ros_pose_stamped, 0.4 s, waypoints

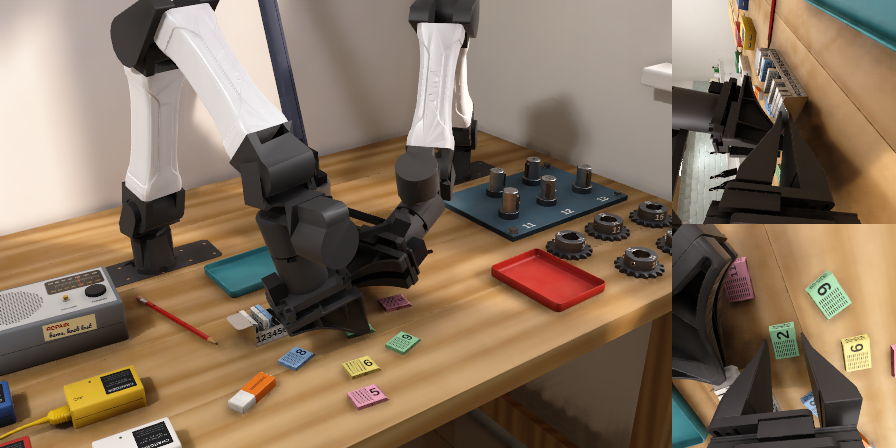R 388 -146 818, 5 27 -96, 98 -18 0, 38. L 312 -145 832, 26 -88 -40, -10 39 -92, 6. Camera 1063 -596 1347, -76 48 -44, 54 84 -3
right_pose: {position: {x: 0.3876, y: -0.1460, z: 0.8183}, orientation: {x: -0.759, y: -0.636, z: -0.107, w: 0.091}}
right_gripper: {position: 0.0379}
left_pose: {position: {x: 0.3123, y: -0.1453, z: 0.8317}, orientation: {x: -0.114, y: 0.828, z: -0.542, w: 0.084}}
left_gripper: {position: 0.0062}

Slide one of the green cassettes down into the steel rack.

right_pose: {position: {x: 0.3881, y: -0.1448, z: 0.8135}, orientation: {x: -0.759, y: -0.635, z: -0.113, w: 0.094}}
right_gripper: {position: 0.0256}
left_pose: {position: {x: 0.3123, y: -0.1450, z: 0.8318}, orientation: {x: -0.114, y: 0.829, z: -0.542, w: 0.083}}
left_gripper: {position: 0.0027}
